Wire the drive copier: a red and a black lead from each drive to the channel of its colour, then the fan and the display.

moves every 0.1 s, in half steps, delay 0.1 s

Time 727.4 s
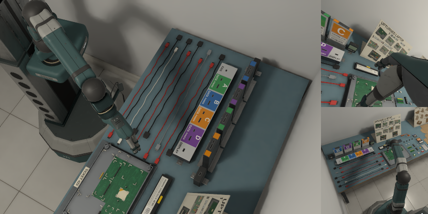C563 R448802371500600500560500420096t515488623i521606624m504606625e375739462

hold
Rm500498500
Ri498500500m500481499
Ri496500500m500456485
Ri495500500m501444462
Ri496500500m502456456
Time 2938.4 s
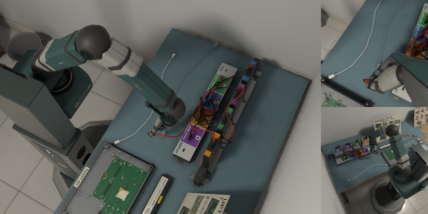C563 R469829386441572465544566561000t516535625i516554626m506544566e436706406

R507494490487530480500
R507496490487530480500
R507496490490530480500
R507494490490530480500
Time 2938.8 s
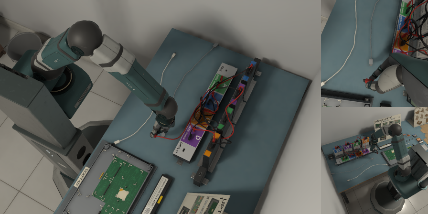C563 R471829384445578471566563542000t516535625i516554626m506544566e431702406

R507496490491530479500
R506496491491530479500
R506496491493530478500t502507498i501494498
R506494491493530478500
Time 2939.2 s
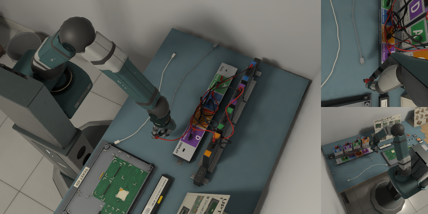C563 R473828382451585478582553521000t516535625i516554626m506544566e426698407

R506496491495530476500
R506496491495530476500
R506496491495528476500
R506494491496528475500
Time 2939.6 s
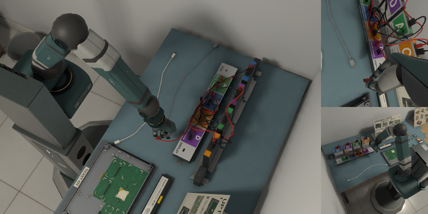C563 R474827380463591484592538500000t517536625i516554626m506544566e422696407

R504496489497528477500
R504496489499528476500
R504496489501528474500
R503496490499528473500
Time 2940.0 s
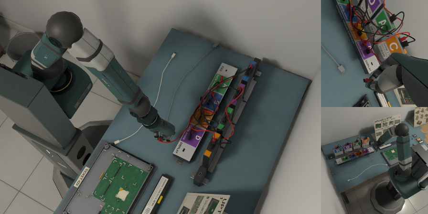C563 R476827378477597489596521480000t517536625i516554626m506544566e419694408

R503496490499528473500
R503496490502526473500t499507498i502492498
R504498489502526473500
R511506482502524473500
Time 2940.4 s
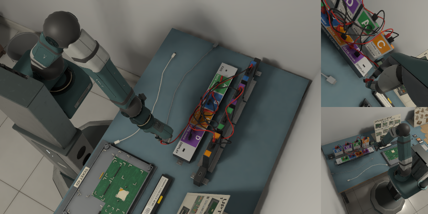C563 R478826377495600493592502461000t516536625i517555627m506544566e418694407

R519514473501520479500
R533530460499510488500
R545540450498504497500
R542540453i500491497
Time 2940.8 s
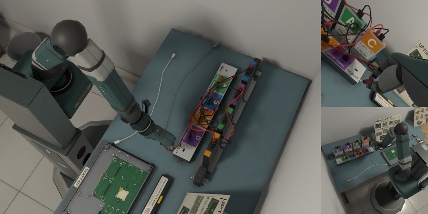C563 R485832369504600493588493452000t515536625i517554627m506544566e425700401

R531530464497500500500t501509497i501489496
R515516481497498500500t501510497i501488496m500500499
Rt501508498i501492497
hold
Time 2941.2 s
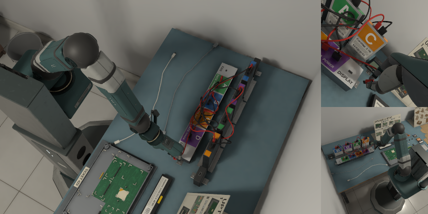C563 R489836364504600492588493453000t515536625i516554626m506544565e429705397

hold
Rm500500501
R499498498500500500500
hold
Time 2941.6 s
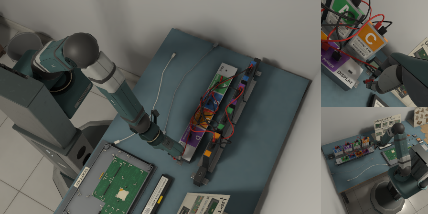C563 R489836364504600492588493453000t515536625i516554626m506544566e429705397

hold
hold
R503510498502500503500
R506522498505502506500
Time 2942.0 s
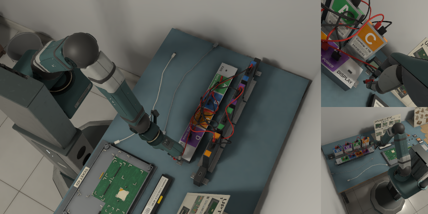C563 R489836364503600492588494453000t515536625i516554626m506544566e430705397

R510530497506502508500
R512534499506502508500
R508532501504500505500
R502526503
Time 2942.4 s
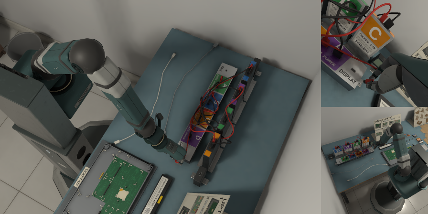C563 R491843363498600497588500452000t515536625i516554626m506544566e434710395

R500516503
hold
hold
hold
R502500503t501507498i501492498
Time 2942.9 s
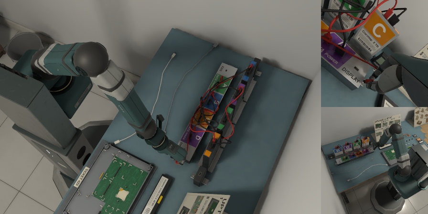C563 R491845364498600497588500452000t515536625i516554626m506544566e435712394

R503498508502500499500m500500501
R504496509t501506498i501493498
R504494509i501492498m500500502
R504494509
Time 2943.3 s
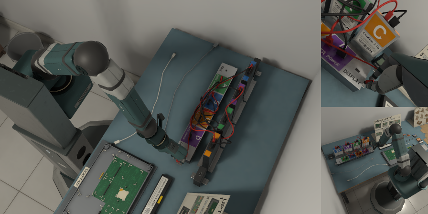C563 R492845365498600497588500452000t514535625i516553626m506544567e435711395

R504494509
R506494511502500499500
R506496511
hold
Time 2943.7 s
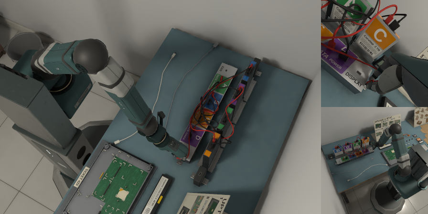C563 R493844367499600498588500452000t514535625i516553626m506544568e435710396

R502500503500498500500
hold
hold
hold
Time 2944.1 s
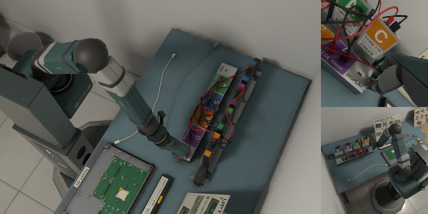C563 R493844367499600498588500453000t514535625i516553626m506544568e435710397

Rt502509498i502492497
Rt502513497i502488496m500500499
Rt503517495i503484494m500500498
Rt503518494i503482493m500500497
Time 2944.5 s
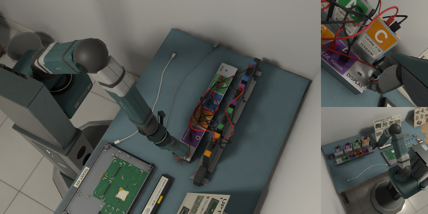C563 R493844367499600498588500453000t513536625i517553626m506544567e435710397

Rt503518493i503481492m500500497
Rm500500497
Rt503514496i502486495m500501498
Rt503510498i501491497
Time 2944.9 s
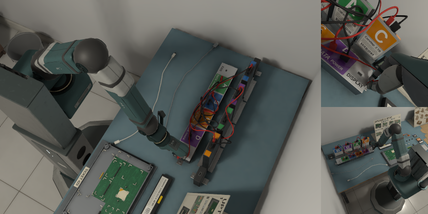C563 R493844367499600498588500453000t513535625i517552626m506545564e435710397

hold
R500498500t503510497i502492497
R500496500t503510497m500499501
R500494500i501492497
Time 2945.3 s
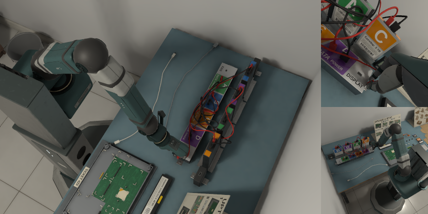C563 R493843367499600498588500453000t513535625i517553626m506545563e435710397

R500494500500500500500t502509498m500499502
R502494499
R500494497
Rm500500501
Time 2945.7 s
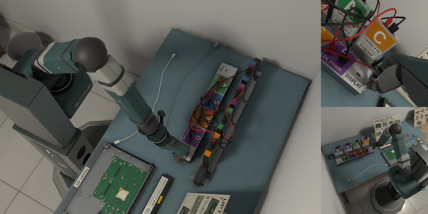C563 R493842367499600498588500453000t513535625i516553626m506544565e434709397

hold
hold
R501498502502502499500
R501496502502506496500
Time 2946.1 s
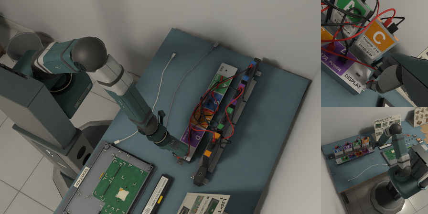C563 R493842367499600498588500452000t513535625i516553626m506544566e434709397

R501494502502506493500
R501494502502506493500
R501494502501506494500t502508498i501492498m500500501
R501494502502506496500
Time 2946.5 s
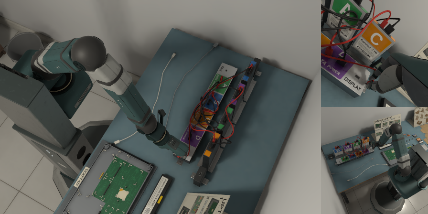C563 R493841367504600500586497448000t513535625i516554626m506544566e434709397

R501494502504506495500
R500496503502506493500
R500496503502506493500
R500494500501504494500
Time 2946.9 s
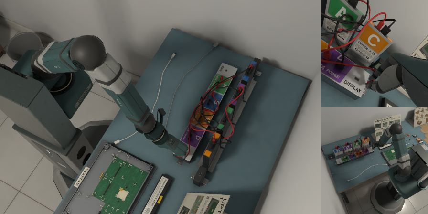C563 R494839368508600501583494444000t513535625i516554626m506544567e433708398

R500496500500502497500
hold
hold
R501500502502502499500
R502500503
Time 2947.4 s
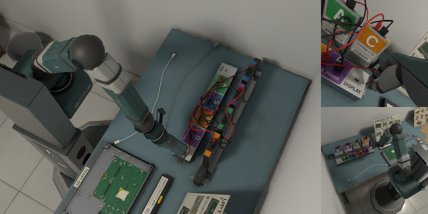C563 R494839368509600502582493444000t513535625i516554626m506544567e433708398

R504500505502502499500
R505500506503502498500
R504500505
R502500506502502499500
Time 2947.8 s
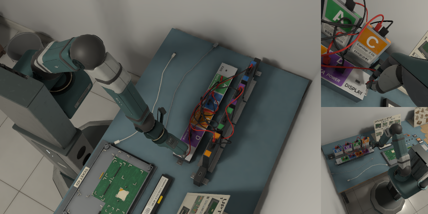C563 R495839369511599503581493442000t513535625i516554626m506544567e433708398

R502500506503502498500
R504500505502502496500
R504500505502502496500
R504500505503502498500
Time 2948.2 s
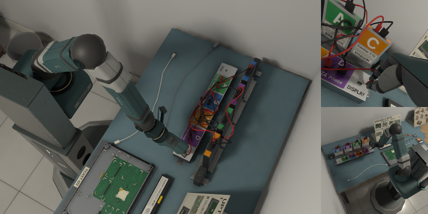C563 R495839370513599504580492441000t513535625i516554626m506544567e434708399

R504500505
R504500505502502499500
R502500506503502498500
R502500506503502498500
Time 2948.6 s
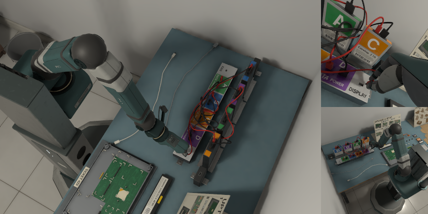C563 R496839371514599506579492439000t513535625i516554626m506544567e434708399

R502500506502502496500
R504500505
R504500505502502499500
R504500505503502498500
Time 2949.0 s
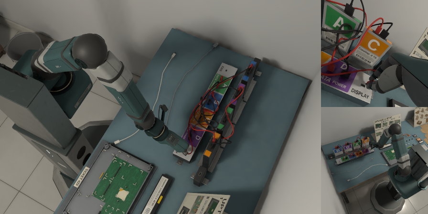C563 R497839372516598507578492438000t513535625i516554626m506544567e435708399

R504500505503502498500
R504500505503502498500
R502498503
hold
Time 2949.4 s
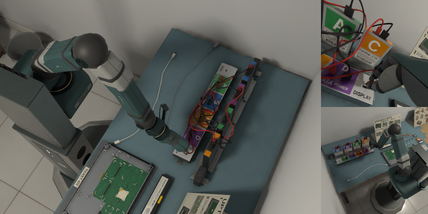C563 R498839374517598509577492437000t513535625i516554626m506544567e435709400

hold
hold
R498506501502502499500
R497510500503506498500
R497512500506508498500
